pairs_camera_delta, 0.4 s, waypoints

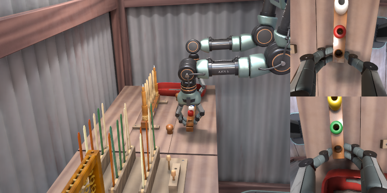R 234 -6 1612, 2 99 14, -98 -1 20, 24, tips 0 -22 145, 12 19 147, -12 19 147. L 182 98 1342, 11 83 54, 98 0 -20, 24, tips 0 21 145, 12 -20 147, -12 -20 146. Base. Camera 613, -7 -93 -35

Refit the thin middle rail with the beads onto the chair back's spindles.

R: position x=-93 y=-110 z=-25 grip=-15 thumb thumb_x=+0 thumb_y=+10 thumb_z=-3 index index_x=+0 index_y=-8 index_z=-3 middle middle_x=+0 middle_y=-8 middle_z=-2 | L: position x=-94 y=-110 z=-26 rotation rx=-0.5 ry=+0.0 rz=-0.1 grip=-15 thumb thumb_x=+0 thumb_y=-11 thumb_z=-4 index index_x=+0 index_y=+9 index_z=-3 middle middle_x=+0 middle_y=+7 middle_z=-2 | base forward=+0 left=+0 turn_left=+0.0
